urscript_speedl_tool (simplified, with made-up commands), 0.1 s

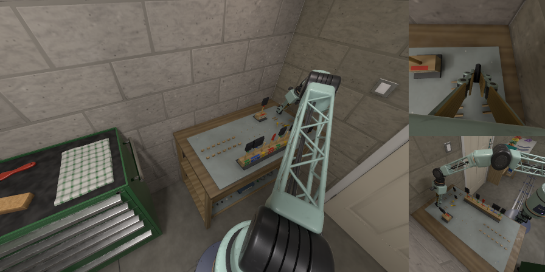R 674 784 1132, -12 91 39, 95 -1 31, 16. Base. Camera 860, 0 70 72, 100 0 0

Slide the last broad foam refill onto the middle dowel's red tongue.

speedl(in_tool([-0.044, -0.137, -0.196, 0.35, 0.05, -0.67]), a=5)
rq_move(255)
set_base([0.000, 0.000, 0.00])
